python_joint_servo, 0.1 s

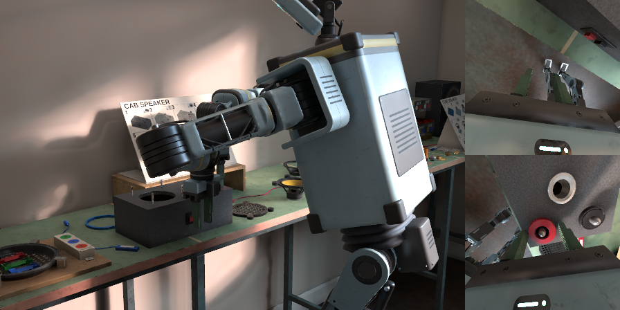R joints 101 4 -95 92 -96 84 -164, 405 60 133, -1 1 -100, 96 -30 -1, 62. L joints 82 64 -90 136 -114 83 75, 306 253 82, 0 0 -100, 2 -100 0, 41. Torso joints 474. Base. Camera -522 1399 576, 53 -82 -22, -84 -54 0
right.servo_j([1.762, 0.073, -1.661, 1.605, -1.676, 1.471, -2.871])
right.gripper.move(0.062)
left.servo_j([1.437, 1.110, -1.564, 2.378, -1.989, 1.450, 1.311])
left.gripper.move(0.041)
torso.move(0.474)
base.move(0.000, 0.000, 0.000)

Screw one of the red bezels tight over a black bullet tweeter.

right.servo_j([1.761, 0.073, -1.660, 1.605, -1.677, 1.471, -2.853])
right.gripper.move(0.022)
